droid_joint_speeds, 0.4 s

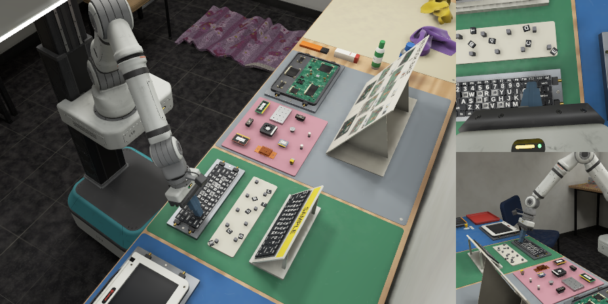R joints 24 30 107 26 26 -53, 613 -203 31, 38 4 -92, 12 -99 1, 0. Torso joints 388. Camera 1119 -731 1085, -40 54 -74, 80 60 -1

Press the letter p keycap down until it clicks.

[0.05, 0.05, -0.24, -0.02, 0.31, -0.32, 0.80, 0.000]
